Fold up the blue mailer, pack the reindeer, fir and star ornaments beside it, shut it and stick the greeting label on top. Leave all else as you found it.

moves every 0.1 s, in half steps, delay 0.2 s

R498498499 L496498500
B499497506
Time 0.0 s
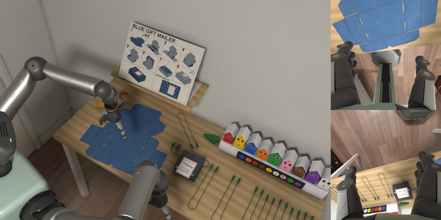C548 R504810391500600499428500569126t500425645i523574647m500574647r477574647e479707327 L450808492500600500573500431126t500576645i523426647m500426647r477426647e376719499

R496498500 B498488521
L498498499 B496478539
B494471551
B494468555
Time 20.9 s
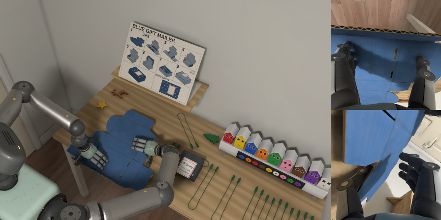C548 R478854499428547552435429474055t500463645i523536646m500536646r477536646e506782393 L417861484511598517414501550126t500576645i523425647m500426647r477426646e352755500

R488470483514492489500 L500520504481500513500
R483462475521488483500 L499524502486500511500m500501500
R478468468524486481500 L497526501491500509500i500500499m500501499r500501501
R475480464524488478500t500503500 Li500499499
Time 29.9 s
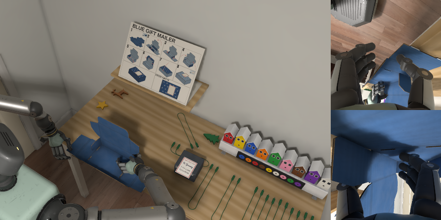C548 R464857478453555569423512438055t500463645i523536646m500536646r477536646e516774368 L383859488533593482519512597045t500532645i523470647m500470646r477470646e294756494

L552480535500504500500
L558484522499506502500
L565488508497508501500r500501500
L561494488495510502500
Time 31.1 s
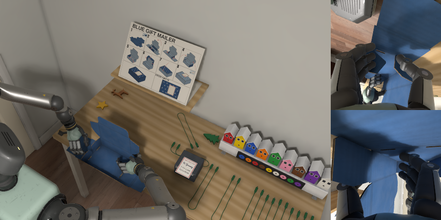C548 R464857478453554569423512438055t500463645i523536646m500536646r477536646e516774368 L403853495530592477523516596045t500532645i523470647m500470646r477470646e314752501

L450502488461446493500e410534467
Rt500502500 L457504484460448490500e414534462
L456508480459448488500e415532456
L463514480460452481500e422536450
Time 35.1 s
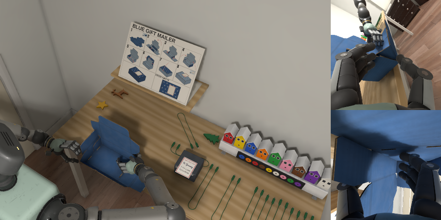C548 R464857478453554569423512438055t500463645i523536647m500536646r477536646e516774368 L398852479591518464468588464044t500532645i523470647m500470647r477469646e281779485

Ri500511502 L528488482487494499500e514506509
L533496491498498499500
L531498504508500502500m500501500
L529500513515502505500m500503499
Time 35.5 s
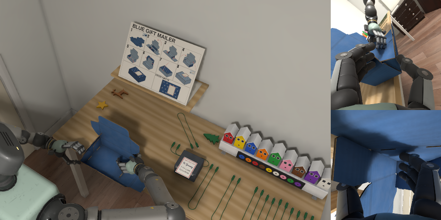C548 R464857478453555569423512438055t500463645i523536647m500536646r477536646e516774368 L403848476593515467469581450048t500532645i523470647m500467647r477471645e281780484

Rt500503500i500512502 L526502519517504506500r500499501
L521502516514504504500r500500501
Lt500499500m500501500r500501501
L505504504504502502500
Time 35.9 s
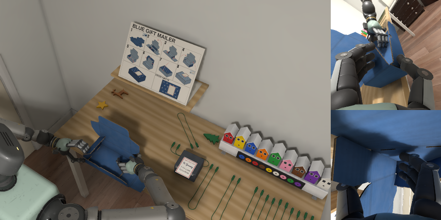C548 R464857478453554569423512438055t500463645i523536646m500536646r477536646e516774368 L408848479592520467467585459046t500533645i523470647m500469646r477468646e285779487

hold
Lr500503501
L504504502502500501500
L504504502501500507500r500503500
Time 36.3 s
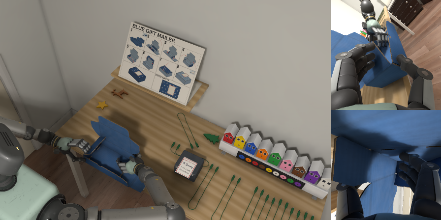C548 R464857478453554569423512438055t500463645i523536646m500536646r477536646e516774368 L409848479592521467466585460045t500532645i523470647m500469646r477468647e285779487

L506506501501498521500r500503500
L508508502502498529500
L507510503503498532500r500504499
L507512503503498532500
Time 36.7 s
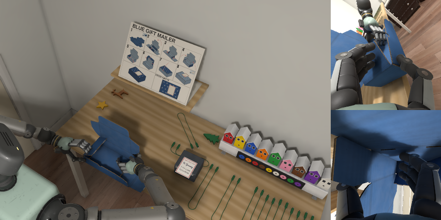C548 R464857478453554569423512438055t500463645i523536647m500536646r477536646e516774368 L409848479590530468459582460045t500532645i523470647m500469646r477468647e285777488

L507512503501496531500r500505499
L505510504500498524500
L500506504500500513500
L498504504506502511500
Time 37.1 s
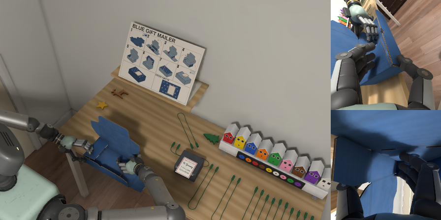C548 R464857478453554570423512438055t500463645i523536647m500536646r477536646e516774368 L411850479582548470443572460045t500532645i523470647m500469646r477469647e287773490

L497504503514506517500
L493502501518510524500e524472515
L492502498519512526500
L493502497520512527500r500505499
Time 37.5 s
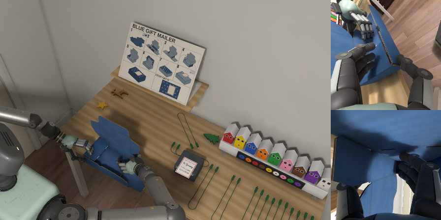C548 R464857478453554570423512438055t500463645i523536646m500536646r477536646e516774368 L410850480576559472435568466045t500532645i523470647m500469646r477469647e289770491

L492502494520514527500
L493500497519514526500
Re497514505 L492500498519514524500r500507499e550464521
L495500502520518523500
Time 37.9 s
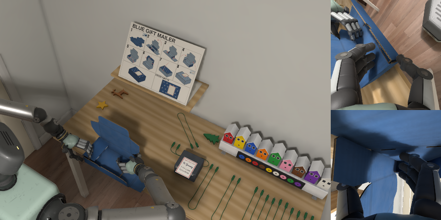C548 R464857478453554569423512438055t500463645i523536646m500536646r477536646e516774368 L409850479560576475420558482045t500532645i523470647m500469646r477467647e295764495

L497500505519522522500r500508498
Ri500511501 L499500511518524519500r500509498
L502502514517524517500
Rt500502500 L508502521514522513500r500508499
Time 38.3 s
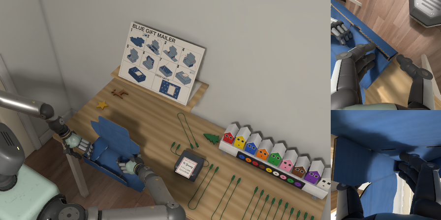C548 R464857478453554570423512438055t500463645i523536646m500536646r477536646e516774368 L408850480544587480411546502045t500532645i523470647m500469646r477468647e305756499

Ri500511502 L520504529508520506500
L522504528502514501500
hold
hold
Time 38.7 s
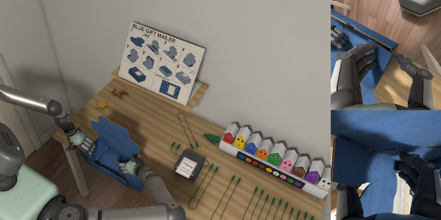C548 R464857478453554570422512438055t500463645i523536646m500536646r477536646e516774368 L411849485536592482410539521045t500532645i523470647m500469646r477472646e315752501

Ri500510503 L499504502500500500500r500503500
Lr500502500
hold
Lr500501500
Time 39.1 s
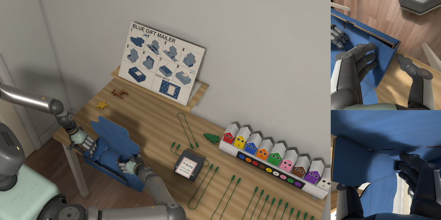C548 R464857478453554570422512438055t500463645i523536646m500536646r477536646e516774368 L411850486536592481411539522045t500532645i523470647m500469646r477472646e317752501

L505502504502506501500
L514504509506518501500r500501501
L519504511509526500500r500500501
L521504512511528501500e543484502
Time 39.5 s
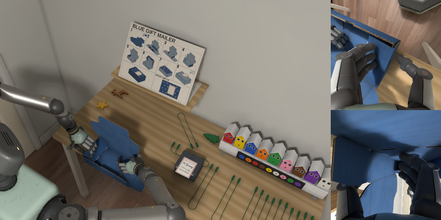C548 R464857478453554570422512438055t500462645i523536646m500536646r477536646e516774368 L412850486535592481412539526045t500532645i523470647m500469646r477472646e317752501

L518508508513524506500r500499500
L515514507515516516500
L510524502516508523500r500499500
L506532501514502522500
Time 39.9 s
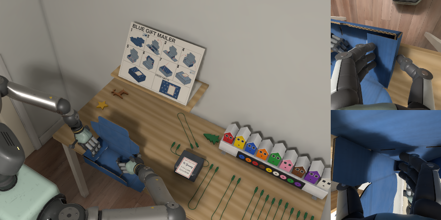C548 R464857478453554570423512438055t500463645i523536646m500536646r477536646e516774368 L416851488528595484417533546045t500532645i523470647m500469646r477471647e326749502

L503536499511500518500
L501538498508500512500
L498530499504500506500
Rt500503500
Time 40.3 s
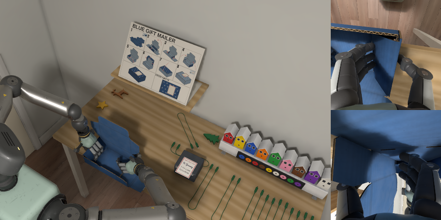C548 R464857478453554570423512438055t500463645i523536646m500536646r477536646e516774368 L417856489515599492415517550045t500532645i523469647m500469646r477470647e341748501

L497504501
hold
Lr500499500
Lt500496500r500500501
L497502503t500495500r500501500
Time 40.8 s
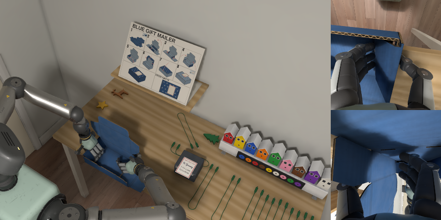C548 R464857478453554570422512438055t500463645i523536646m500536646r477536646e516774368 L417860488512599493415514550045t500532645i523469647m500469646r477469647e344750501

L494502504t500495500r500501500
L494502504t500495500
L494500504498500499500t500495500
L494500504497500497500t500495500
L494500504t500492498i500505499m500505499r500506499
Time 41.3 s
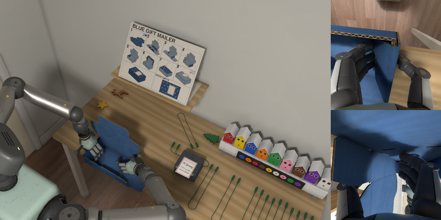C548 R464857478453554570422512438055t500463645i523536647m500536646r477536646e516774368 L416860489512599493415514550040t500527645i523469647m500469647r477469647e343750501

L494500504499500497500t500485494i500511498m500511498r500511497
L495500502499500497500t500479491i500515497m500515497r500516496
Rt500502499 L495498502r500512497
L497496501497500497500t500481492i500511498m500511498r500511498
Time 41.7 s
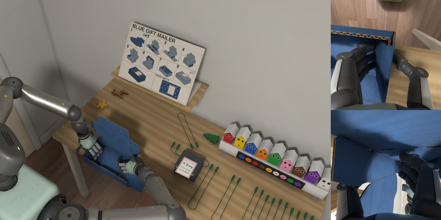C548 R464857478453554570423512438055t500463645i523536647m500536646r477536646e516774368 L415861490514599492415516550028t500520643i523474646m500474646r477474646e341750502

Lt500482493i500510498r500510498
L497496501499500497500t500482493m500510498
L497496501499500497500t500481492i500511497m500511497r500511497
L497498503499500497500r500511497
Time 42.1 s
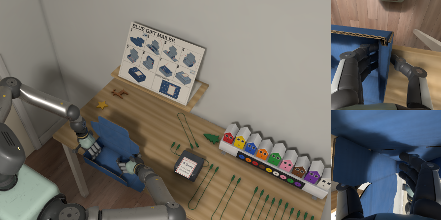C548 R464857478453554569423512438055t500463645i523536646m500536646r477536646e516774368 L414861490516598491415518550021t500517643i523478646m500478646r477478645e339751502

L497498503499500497500t500481492i500511497m500511497r500511497
L497498503499500497500
Rt500502500 L497496503497500497500
L497496501t500481492i500510497m500510497r500510498
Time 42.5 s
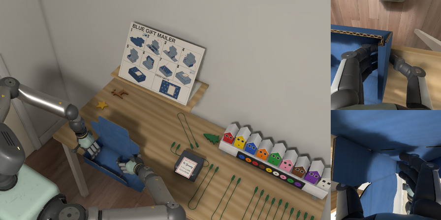C548 R464857478453554569423512438055t500463644i523536647m500536646r477536646e516774368 L414861490518598490415520549015t500514643i523481645m500481645r477481645e337751502

L497498501499500497500
L497498501
Lt500481491i500510497m500510497r500510497
hold
